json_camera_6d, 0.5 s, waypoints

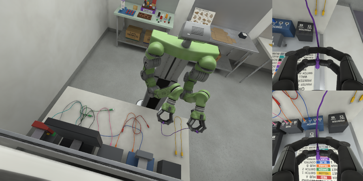R 186 230 876, -34 93 13, 93 36 -10, 0, tips 19 -6 130, 18 5 130, -18 11 129, -18 -10 129. L 407 287 864, -16 98 10, 99 16 5, 0, tips 19 5 129, 18 -4 129, -18 -10 129, -18 11 129. Base. Camera 1124, 14 -57 -81
{"right": {"position": [0.186, 0.230, 0.876], "rotation": [0.138, -0.083, 0.987, 0.929, 0.356, -0.100], "gripper": 0.000, "thumb": [0.019, -0.006, 0.130], "index": [0.018, 0.005, 0.130], "middle": [-0.018, 0.011, 0.129], "ring": [-0.018, -0.010, 0.129]}, "left": {"position": [0.407, 0.287, 0.864], "rotation": [-0.032, -0.104, 0.994, 0.986, 0.160, 0.049], "gripper": 0.000, "thumb": [0.019, 0.005, 0.129], "index": [0.018, -0.004, 0.129], "middle": [-0.018, -0.010, 0.129], "ring": [-0.018, 0.011, 0.129]}, "base": [0.000, 0.000, 0.000]}

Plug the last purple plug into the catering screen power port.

{"right": {"position": [0.188, 0.221, 0.863], "rotation": [0.129, -0.033, 0.991, 0.923, 0.371, -0.108], "gripper": 0.000, "thumb": [0.019, 0.017, 0.110], "index": [0.018, -0.028, 0.098], "middle": [-0.018, -0.021, 0.102], "ring": [-0.018, 0.021, 0.102]}, "left": {"position": [0.409, 0.282, 0.857], "rotation": [-0.042, -0.076, 0.996, 0.985, 0.161, 0.054], "gripper": 0.000, "thumb": [0.018, -0.015, 0.111], "index": [0.018, 0.027, 0.099], "middle": [-0.018, 0.021, 0.102], "ring": [-0.018, -0.021, 0.101]}, "base": [0.000, 0.000, 0.000]}
